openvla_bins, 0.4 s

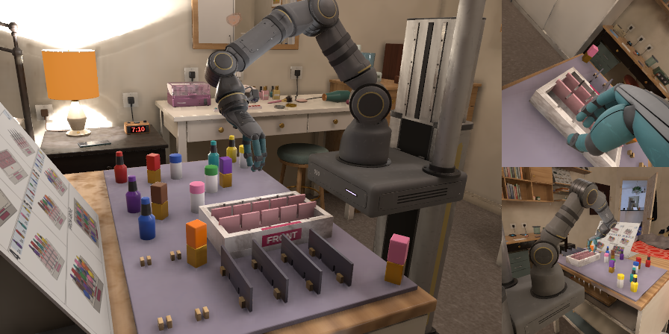R 6 -7 848, 5 94 35, 48 28 -83, 20, tips 13 23 105, 17 55 106, 4 56 105. Base. Camera 377, 2 -95 -32

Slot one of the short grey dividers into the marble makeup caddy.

134 130 118 128 134 130 63 128 128 128 128 128 128 128 128 128 128 128 128
